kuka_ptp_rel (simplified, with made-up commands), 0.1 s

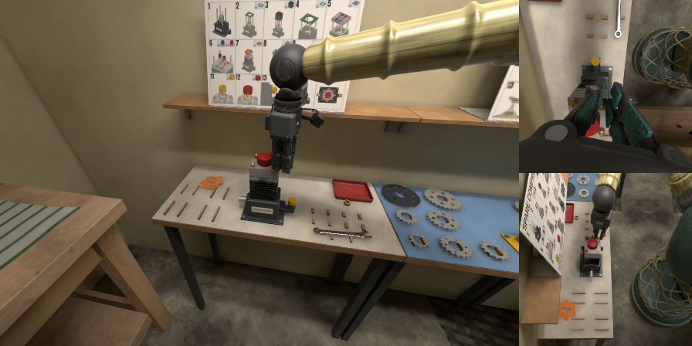R joints 140 33 62 113 -51 -78 0, 596 -52 223, 0 0 -100, -91 40 0, 12. Torso joints 442. Camera 138 1 508, 82 2 -57, 2 -100 0

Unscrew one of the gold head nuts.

PTP_REL {A1 1.42, A2 -0.89, A3 -1.68, A4 0.25, A5 1.11, A6 1.18, A7 8.05}
GRIP(27.5)
